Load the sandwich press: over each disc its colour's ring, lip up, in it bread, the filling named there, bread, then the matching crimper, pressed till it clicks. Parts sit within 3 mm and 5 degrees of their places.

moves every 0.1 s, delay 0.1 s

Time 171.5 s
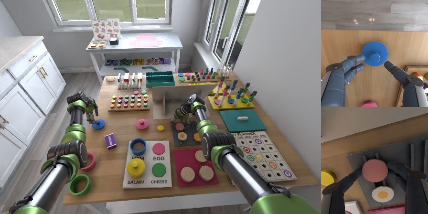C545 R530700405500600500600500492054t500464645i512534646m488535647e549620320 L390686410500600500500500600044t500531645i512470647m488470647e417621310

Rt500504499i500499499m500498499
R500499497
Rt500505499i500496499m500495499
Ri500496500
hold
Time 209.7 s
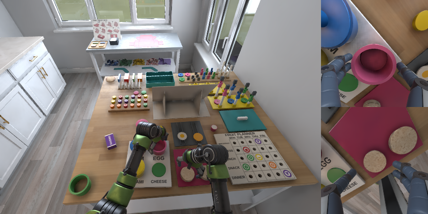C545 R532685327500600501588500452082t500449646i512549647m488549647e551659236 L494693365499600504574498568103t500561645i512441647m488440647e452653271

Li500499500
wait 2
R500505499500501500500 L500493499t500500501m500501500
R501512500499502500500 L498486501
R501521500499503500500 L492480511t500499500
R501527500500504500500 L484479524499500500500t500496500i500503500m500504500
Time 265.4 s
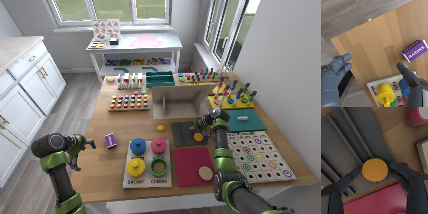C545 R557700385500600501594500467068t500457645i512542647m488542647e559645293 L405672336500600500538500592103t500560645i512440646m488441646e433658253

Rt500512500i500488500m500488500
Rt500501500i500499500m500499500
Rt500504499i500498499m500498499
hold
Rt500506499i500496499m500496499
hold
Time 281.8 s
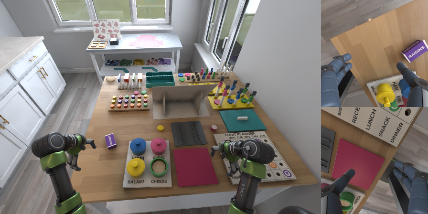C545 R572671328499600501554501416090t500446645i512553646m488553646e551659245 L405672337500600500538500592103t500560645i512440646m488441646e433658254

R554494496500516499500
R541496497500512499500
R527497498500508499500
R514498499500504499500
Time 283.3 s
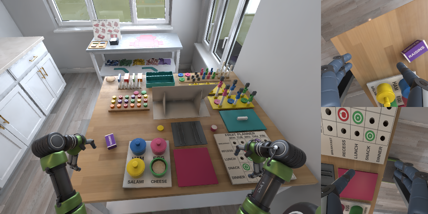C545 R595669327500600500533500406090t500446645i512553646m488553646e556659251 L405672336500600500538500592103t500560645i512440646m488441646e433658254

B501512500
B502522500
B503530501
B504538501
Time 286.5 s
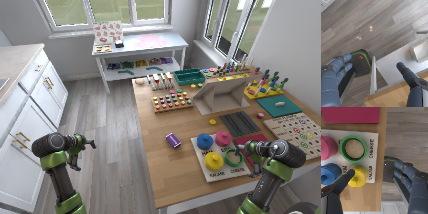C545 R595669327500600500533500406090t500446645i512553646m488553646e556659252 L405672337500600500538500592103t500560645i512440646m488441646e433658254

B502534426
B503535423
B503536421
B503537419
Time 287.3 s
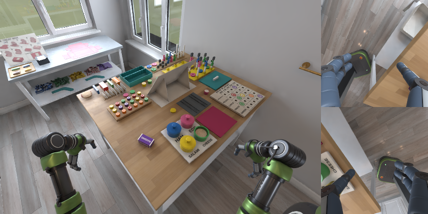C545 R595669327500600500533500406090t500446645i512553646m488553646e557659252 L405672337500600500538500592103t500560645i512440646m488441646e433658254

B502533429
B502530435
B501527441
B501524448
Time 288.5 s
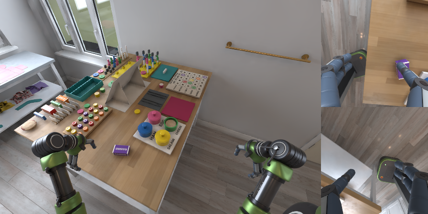C545 R595669327500600500533500406090t500446645i512553646m488553646e557659252 L405672336500600500538500592103t500560645i512440646m488441646e434658254

B500503495
B500503494
B500503493
B500504491
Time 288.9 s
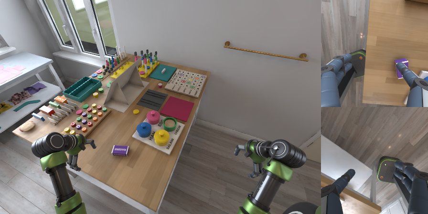C545 R595669327500600500533500406090t500446645i512553646m488553646e556659252 L405672336500600500538500592103t500560645i512440646m488441646e433658253

B500505490
B500505489
B500506488
B500506487
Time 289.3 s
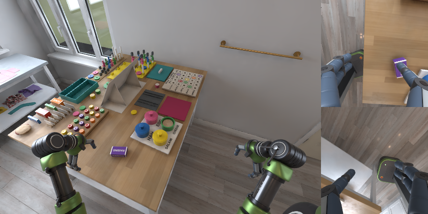C545 R595669327500600500533500406090t500446645i512553646m488553646e556659252 L405672336500600500538500592103t500560645i512440646m488441646e433658253

B500507486
B500507485
B500507484
B501507483
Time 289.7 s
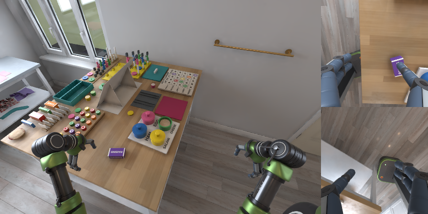C545 R595669327500600500533500406090t500446645i512553646m488553646e556659252 L405672336500600500538500592103t500560645i512440646m488441646e433658254

B501508483
B500508483
B500508482
B500508482
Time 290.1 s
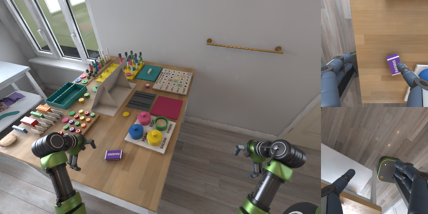C545 R595669327500600500533500406090t500446645i512553646m488553646e556659251 L405672336500600500538500592103t500560645i512440646m488441646e433658253

B500508483
B500508483
B500508483
B500508484
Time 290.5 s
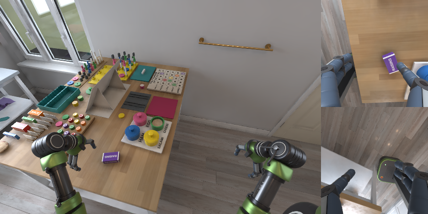C545 R595669327500600500533500406090t500446645i512553646m488553646e556659252 L405672336500600500538500592103t500560645i512440646m488441646e433658254

B500507484
B500507485
B500506486
B500506487
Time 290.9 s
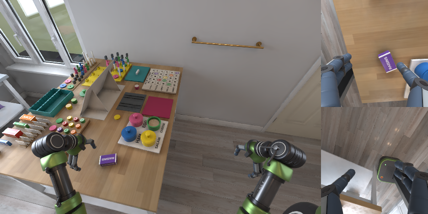C545 R595669327500600500533500406090t500446645i512553646m488553646e557659252 L405672336500600500538500592103t500560645i512440646m488441646e433658253

B500506488
B500505489
B500504490
B500504491
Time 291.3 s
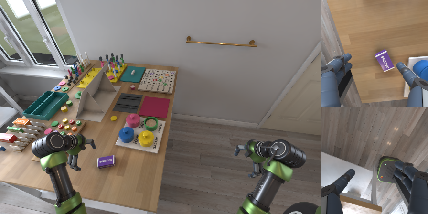C545 R595669327500600500533500406090t500446645i512553646m488553646e557659252 L405672336500600500538500592103t500560645i512440646m488441646e433658254

B500504493
B500503495
B500502496
hold
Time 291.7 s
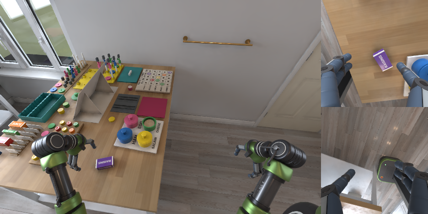C545 R595669327500600500533500406090t500446645i512553646m488553646e556659252 L405672336500600500538500592103t500560645i512440646m488441646e433658254

B500500499
hold
hold
hold
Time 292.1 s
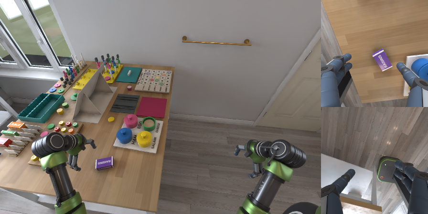C545 R595669327500600500533500406090t500446645i512553646m488553646e556659252 L405672336500600500538500592103t500560645i512440646m488441646e433658253

hold
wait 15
B500502499
B499507498
B498515495
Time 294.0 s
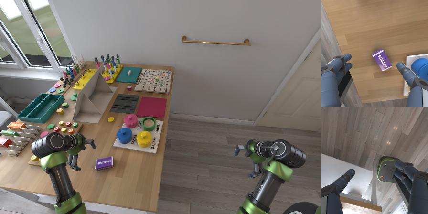C545 R595669327500600500533500406090t500446645i512553646m488553646e556659252 L405672336500600500538500592103t500560645i512440646m488441646e433658253

B497524492
B496532489
B496540486
B495547484
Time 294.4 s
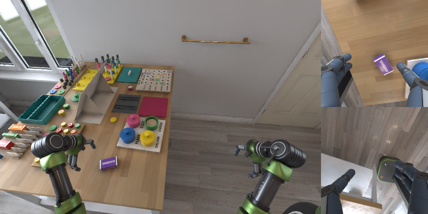C545 R594669327500600500533500406090t500446645i512553646m488553646e557659252 L404672336500600500538500592103t500560645i512440646m488441646e434658253

B494553482
B494557480
B494561478
B494564478
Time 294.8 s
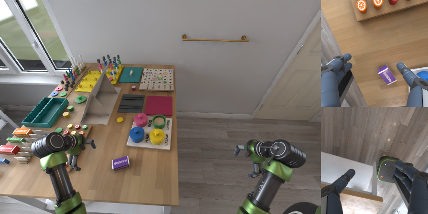C545 R595669327500600500533500406090t500446645i512553646m488553646e559659253 L405672337500600500538500592103t500560645i512440646m488441646e436658254

B493567477
B493568477
B493568476
B493566477
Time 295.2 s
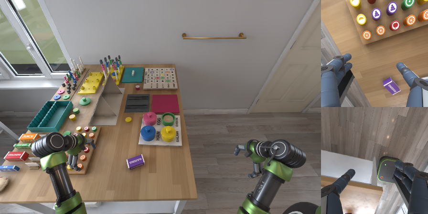C545 R595669327500600500533500406090t500446645i512553646m488553646e560659253 L405672337500600500538500592103t500560645i512440646m488441646e437658254

B493564478
B494561479
B495556480
B495550482
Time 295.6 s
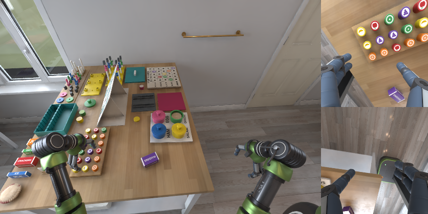C545 R595669327500600500533500406090t500446645i512553646m488553646e560659253 L405672337500600500538500592103t500560645i512440646m488441646e437658254

B495544485
B495538487
B496531490
B498522492
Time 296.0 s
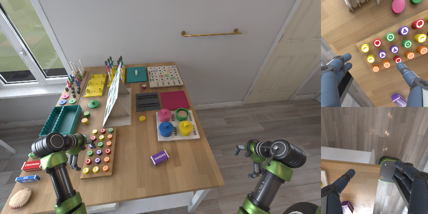C545 R595669327500600500533500406090t500446645i512553646m488553646e559659252 L405672337500600500538500592103t500560645i512440646m488441646e436658254

B499513495
B500506498
B505503500
B515504500
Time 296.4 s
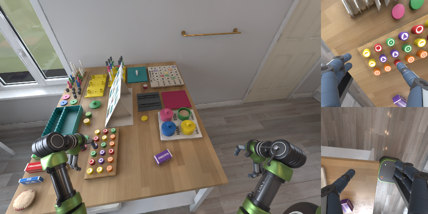C545 R596669327500600500533500406090t500446645i512553646m488553646e557659252 L405672337500600500538500592103t500560645i512440646m488441646e434658254

B527508500
B537513500
B545516500
B550517500
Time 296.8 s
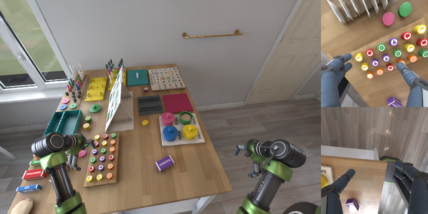C545 R594669328500600501533501406090t500446645i512553646m488553646e556659251 L404672337499600501538500592103t500560645i512440646m488441646e433658253

B553518500
B554518499
B553517499
B549516500
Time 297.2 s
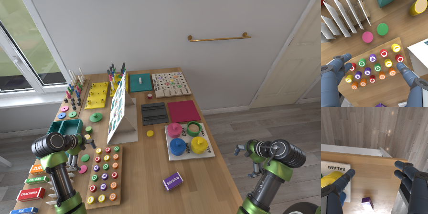C545 R595669327500600500533500406090t500446645i512553646m488553646e558659249 L405672336500600500538500592103t500560645i512440646m488441646e434658250

B543514500
B535511500
B525508500
B514505500
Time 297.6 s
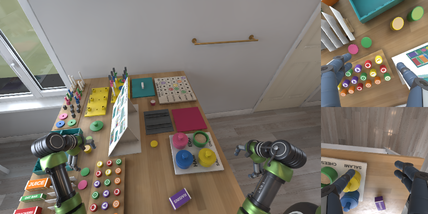C545 R595669326500600500533500406090t500446645i512553646m488553646e558659248 L405672335500600500538500592103t500560645i512440646m488441646e435658250

hold
hold
hold
hold
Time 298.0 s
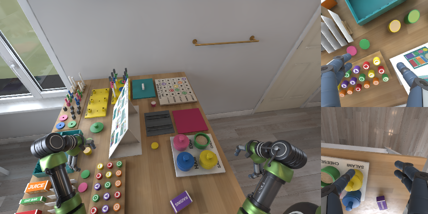C545 R595669326500600500533500406090t500446645i512553646m488553646e556659252 L405672336500600500538500592103t500560645i512440646m488441646e433658253

hold
hold
hold
hold
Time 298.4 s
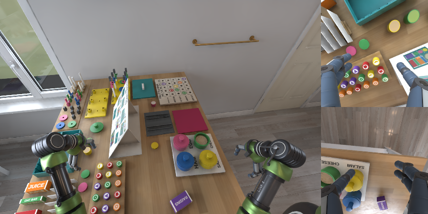C545 R595669327500600500533500406090t500446645i512553646m488553646e557659251 L405672336500600500538500592103t500560645i512440646m488441646e433658253

hold
hold
hold
hold
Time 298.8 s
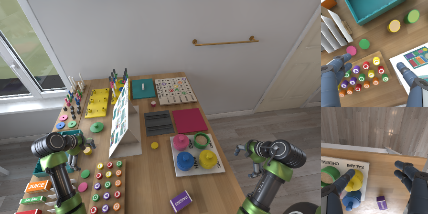C545 R595669327500600500533500406090t500446645i512553646m488553646e556659252 L405672336500600500538500592103t500560645i512440646m488441646e433658254

L498500505i500501500
L497501513500499500500
L493503527500498500500
L490505540500497500500t500495500i500505500m500505500
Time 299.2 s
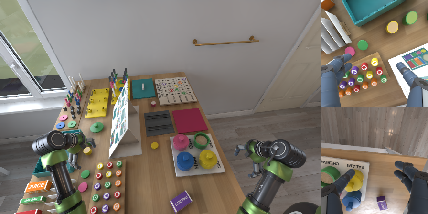C545 R595669327500600500533500406090t500446645i512553646m488553646e556659252 L404673340500600500538500593102t500560645i512441646m488441646e433658255

L487507552500497500500t500487500i500513500m500513500
L486508558501497500500t500487500i500513500m500513500
L485508561501497500500t500488500i500512500m500513500
L485508561501496500500t500488500i500512500m500513500
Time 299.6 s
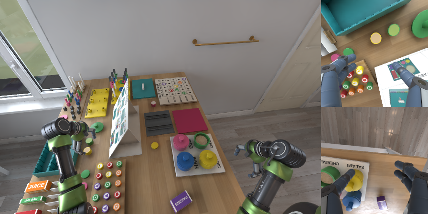C545 R595669327500600500533500406090t500446645i512553646m488553646e557659251 L400676358500600499534501594079t500548645i512453646m488453646e427654268

L485507561501496500500t500488500i500512500m500513500
L486508561501496500500t500488500i500512500m500512500
L485508560501496501500t500498500i500502500m500502500
L486509559501496501500t500495499i500504500m500504500
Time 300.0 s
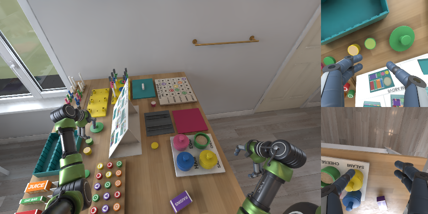C545 R595669326500600500533500406090t500446645i512553646m488553646e556659251 L394679381501600499530501595051t500535645i512466646m488467646e421645285

L487510555501497500500t500499500i500501500m500500501
L488512548501497500500t500495500i500503500m500503500
L491512534t500498500i500503500
L495511520t500498500i500502500
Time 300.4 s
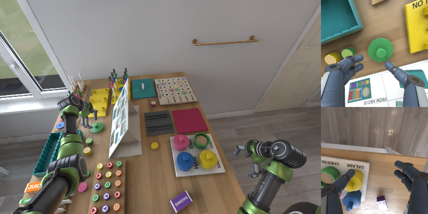C545 R595669326500600500533500406090t500446645i512553646m488553646e556659251 L390683400501600499526501596047t500532645i512468647m488468647e416631302

L498507508t500495499i500504499m500505499
Lt500499500i500501500m500501500
Lt500501500
L500499499501499500500
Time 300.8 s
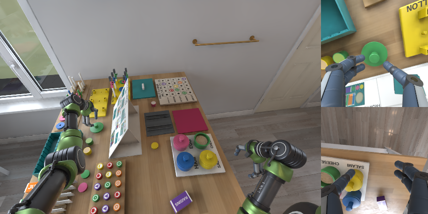C545 R595669326500600500533500406090t500446645i512553646m488553646e556659251 L389686404500600499526501597041t500529645i512470646m488471646e415625307

hold
hold
L501505498
L501512497
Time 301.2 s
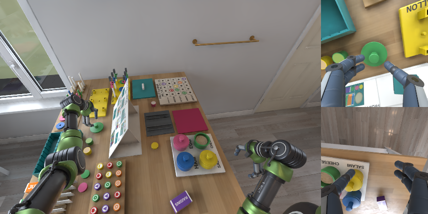C545 R595669326500600500533500406090t500446645i512553646m488553646e556659251 L389686404500600500525500597043t500531645i512470646m488471646e415626306

L501520497
L501524497500500501500
L500523498
L500519498
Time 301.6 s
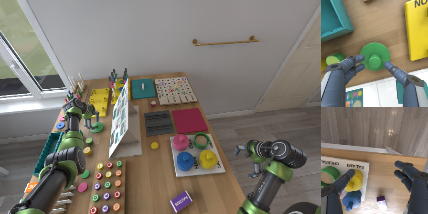C545 R595669326500600500533500406090t500446645i512553646m488553646e556659251 L389694404500600500525500597043t500531645i512470646m488470646e415626306

L500510499
hold
hold
L501499498t500497500i500504500m500504500
Lt500489500i500512500m500511500
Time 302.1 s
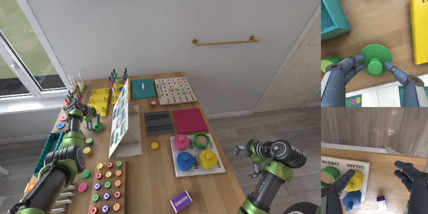C545 R595669326500600500533500406090t500446645i512553646m488553646e556659251 L389697404500600500525500597043t500531645i512470646m488470646e415625307

Li500512500m500511500
Lt500489500i500512500m500511500
Lt500499500i500502500m500501500
Lt500492497i500506498m500506498
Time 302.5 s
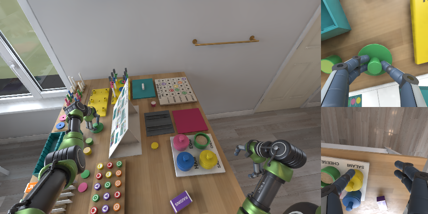C545 R595669326500600500533500406090t500446645i512553646m488553646e556659251 L389698404500600500525500597022t500520645i512481647m488481646e415625307

Lt500485494i500511496m500512496
Lt500480491i500516494m500517494
hold
Lt500483493
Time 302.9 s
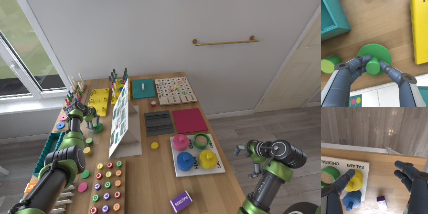C545 R595669326500600500533500406090t500446645i512553646m488553646e556659251 L389698404500600500525500597014t500516644i512485646m488484646e415625307

hold
hold
L500492499500501500500
L501484498500502500500
L504473490500503500500
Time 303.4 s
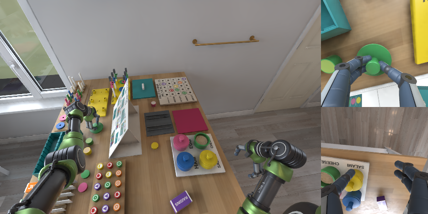C545 R595669326500600500533500406090t500446645i512553646m488553646e556659251 L389697404500600500525500597014t500515643i512485646m488484646e415625307

L509465479500504500500
L515462465500505500500
L519464456500506500500
L523467449500506500500
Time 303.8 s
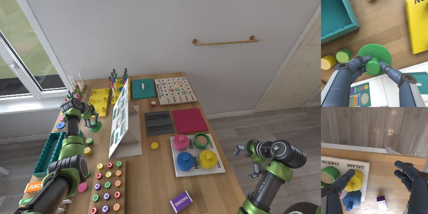C545 R595669326500600500533500406090t500446645i512553646m488553646e557659251 L392686398499600500530500595014t500515643i512485646m488484646e417633300

L524470446499506500500
L525472444499506500500
L525473443499506499500
L525473443499507499500
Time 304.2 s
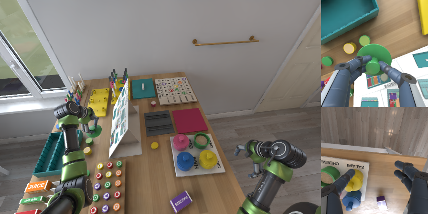C545 R595669326500600500533500406090t500446645i512553646m488553646e556659251 L400675379499600501537500593014t500515643i512485646m488484646e423645286

L525472443499507500500
L525472444499506500500
L526473444499506500500
L526473444499506500500
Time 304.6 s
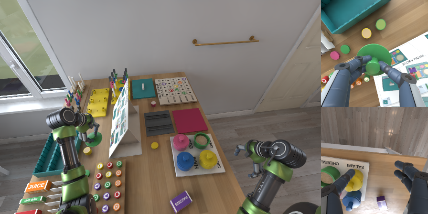C545 R595669326500600500533500406090t500446645i512553646m488553646e556659251 L409665359499600501544500590014t500515643i512485646m488484646e428652273

L527474445498506500500
L534476449498507499500
L543481456499508499500
L553487467499509500500
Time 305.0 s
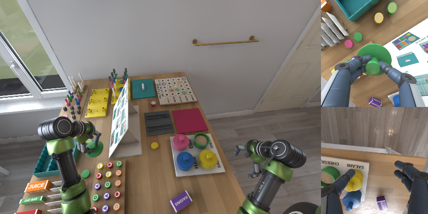C545 R595669327500600500533500406090t500446645i512553646m488553646e556659252 L419655339499600500551501586014t500515643i512485646m488484646e432656263

L560493476499509500500
L564497483499509500500
L566499487499509499500
L566500488499509499500
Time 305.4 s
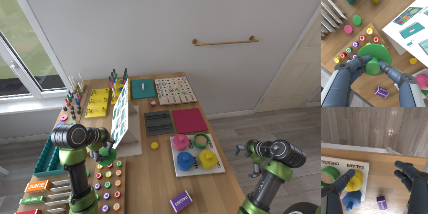C545 R595669327500600500533500406090t500446645i512553646m488553646e556659252 L439652329498600500560501580014t500515643i512485646m488484646e438658256

L566500488499509499500t500484494m500517494
L566500488499509500500
L566500488500508500500
L566500488500508499500
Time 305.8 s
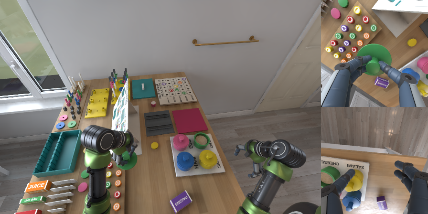C545 R595669327500600500533500406090t500446645i512553646m488553646e556659252 L463652325497600499568503573014t500516644i512486646m488484646e443658254

L565500489500508499500
L565501494500508499500
L564503502500508499500
L561507514499507499500
